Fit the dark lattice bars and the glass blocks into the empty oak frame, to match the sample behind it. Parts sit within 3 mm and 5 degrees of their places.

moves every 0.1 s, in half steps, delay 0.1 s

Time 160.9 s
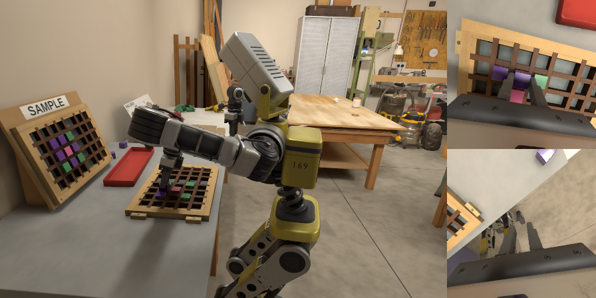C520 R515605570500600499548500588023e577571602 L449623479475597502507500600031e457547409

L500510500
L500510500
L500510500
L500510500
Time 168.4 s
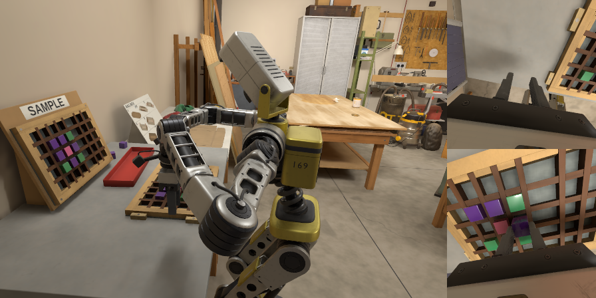C520 R462622488499600500508500600031e486574556 L470605412500600500507500600035e504574352

R497504501
R500504500
hold
hold
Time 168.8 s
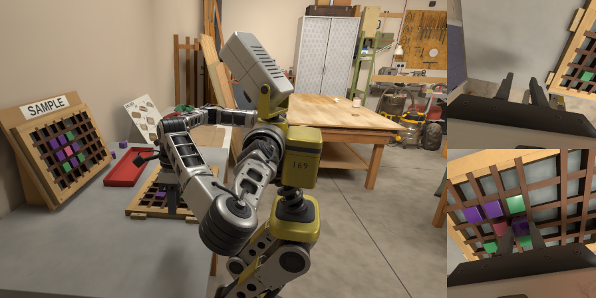C520 R462623488499600500508500600031e486575556 L470605412500600500507500600035e504574352

hold
R500502500
R500506500499498497500
R500508500
R500510500498500499500
R500510500
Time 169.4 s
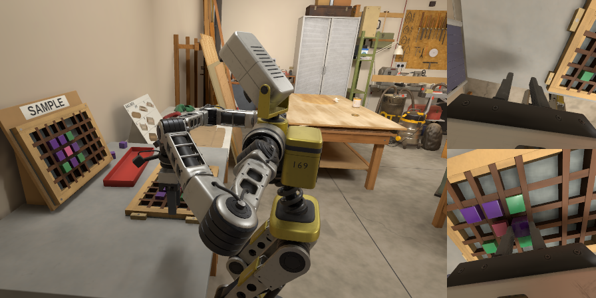C520 R462624488501600500507500600031e486575556 L470605412500600500507500600035e504574352

R502510501
R502510501
R500510500
R500510500
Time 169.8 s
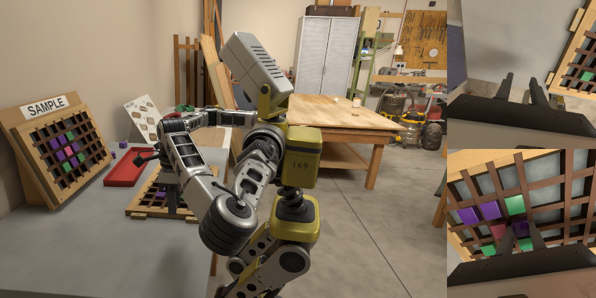C520 R462626488500600499507501600031e486577557 L470605412500600500507500600035e504574352

R500510500
R500508500
R500504500
hold
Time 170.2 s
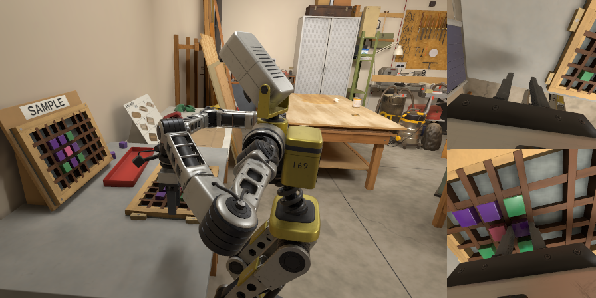C520 R462628488500600499507501600031e486578557 L470605412500600500507500600035e504574352

hold
R500502500500500500510
R500502500500500500504
hold
hold
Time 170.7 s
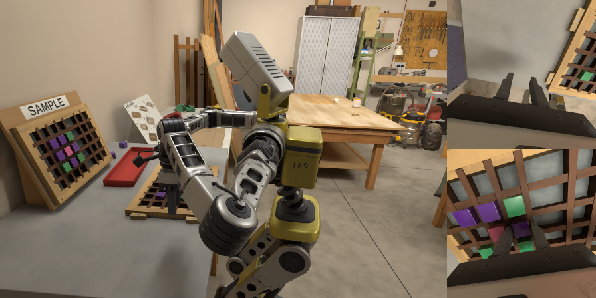C520 R462628488500600499507501600035e486578557 L470605412500600500507500600035e504574352

R500492500
R502478501
R508450511
R518422530
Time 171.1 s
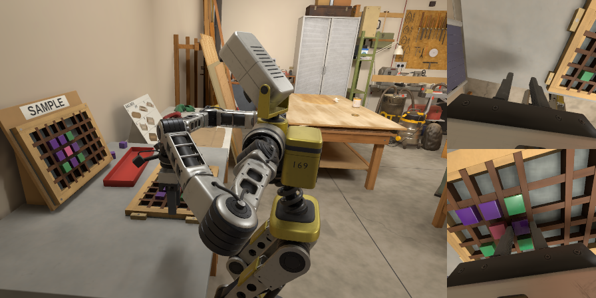C520 R462625489500600499507501600035e486577557 L470605412500600500507500600035e504574352

R535408554e523448550
R551414580e543432577
R563436596e560444592
R568466603
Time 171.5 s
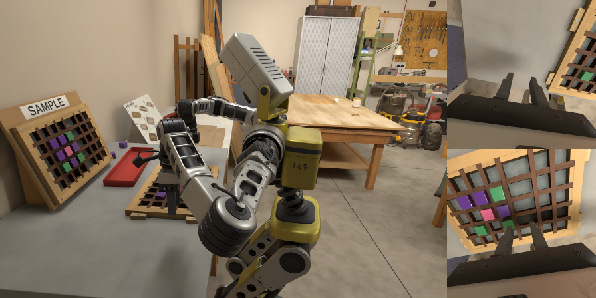C520 R470607502500600499507501600035e491566567 L470605411500600500507500600035e504574353

R571492607
R570502608
R572502609
R572502608
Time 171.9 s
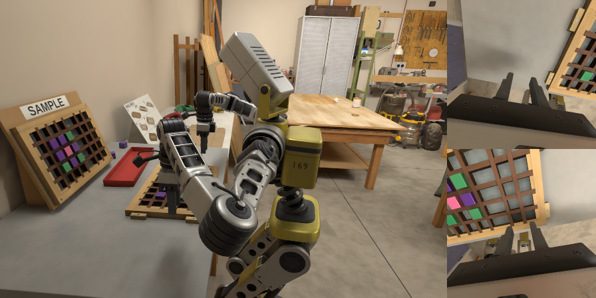C520 R485605524499600499507501600035e509565588 L470605412500600500507500600035e504574352

R571502607
R571502607
R572500608
R572500608
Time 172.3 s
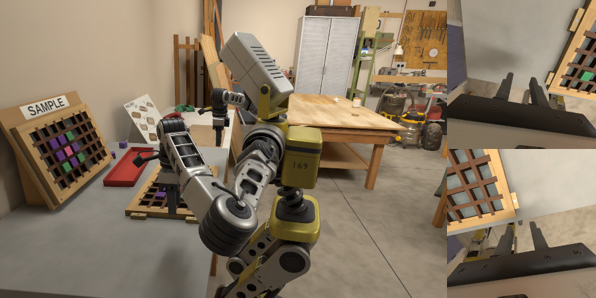C520 R500605547499600499507501600035e537569603 L470605412500600500507500600035e504574352

R565502599
R557502586
R544502563
R525500538501500498500
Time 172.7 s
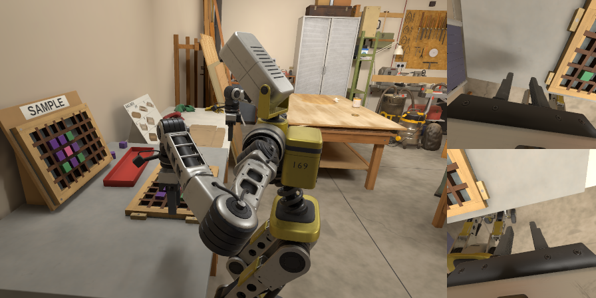C520 R513605567500600499507501600035e569571604 L470605412500600500507500600035e504574352

R510500516
R502500505
hold
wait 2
B500500501
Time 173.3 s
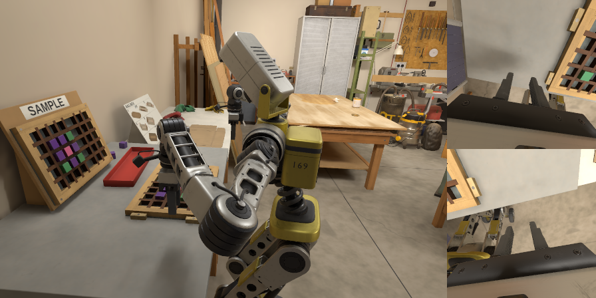C520 R515605570500600499507501600035e576571603 L470605412500600500507500600035e504574352

B500500505
B500500512
B500500519
B500500525
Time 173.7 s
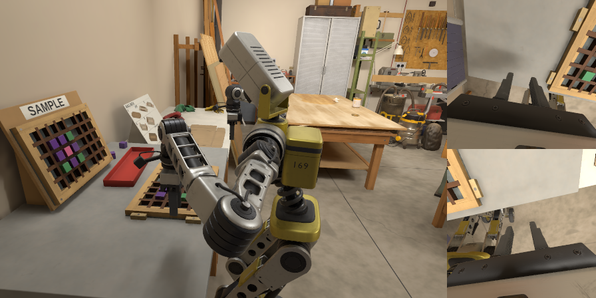C520 R513605569500600499505501600035e574571603 L472605410500600500504500600035e506574352

B500500530
B500500536
L501500498 B500500542
B500500548
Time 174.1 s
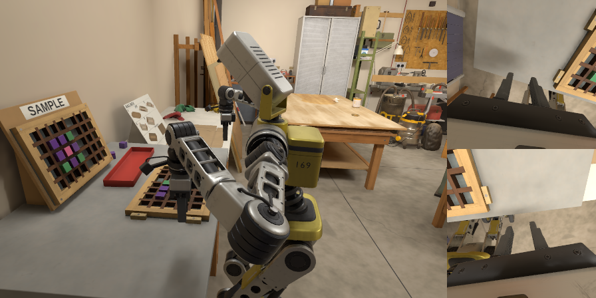C520 R504605565500600499495501600035e562571604 L478605402500600500495500600035e517574348

R498500499 B500500553
L500500500500498500500 B500500558
B500500562
B500500566
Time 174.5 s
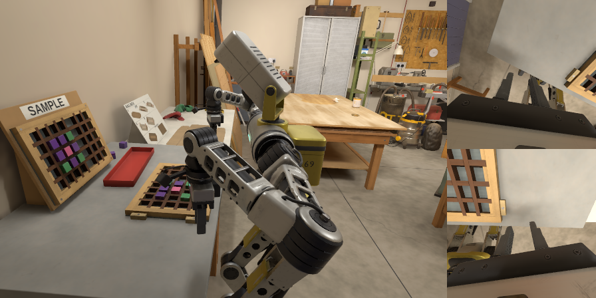C520 R488605554501600500477501597035e536571604 L493605389500600500475500597035e543574344

B500500570
B500500574
B500500578
R500500500500498500500 L502500501 B500500580
